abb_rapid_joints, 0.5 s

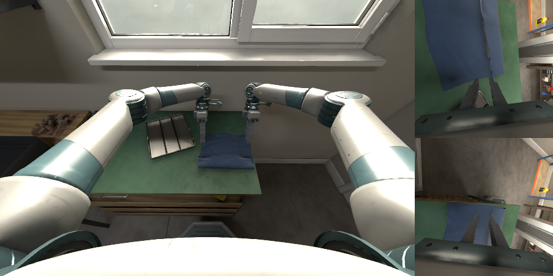R joints 79 28 -99 68 -75 95 -49, 597 -227 75, -49 0 -87, -87 2 49, 30. L joints 78 7 -97 57 106 -95 -42, 597 25 75, -49 0 -87, -87 3 49, 30. Torso joints 770. Base. Head 0 52. Camera 133 -1 688, 61 0 -79, 0 -100 0
T_ROB_R: MoveAbsJ [79.0,28.1,-99.2,68.1,-75.4,95.5,-49.4], vmax, fine, tool0;
T_ROB_R: g_MoveTo 30.0;
T_ROB_L: MoveAbsJ [77.5,6.9,-97.0,56.7,106.4,-95.1,-42.2], vmax, fine, tool0;
T_ROB_L: g_MoveTo 30.1;
Set_torso [769.9];
Set_base [0.0,0.0,0.0];
Set_head [0.1,52.0];

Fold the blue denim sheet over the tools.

T_ROB_R: MoveAbsJ [80.8,33.1,-99.1,78.9,-87.2,82.3,-42.5], vmax, fine, tool0;
T_ROB_L: MoveAbsJ [80.2,9.7,-98.3,66.3,94.4,-82.8,-35.6], vmax, fine, tool0;
Set_base [0.0,0.1,0.0];
Set_head [0.2,52.0];
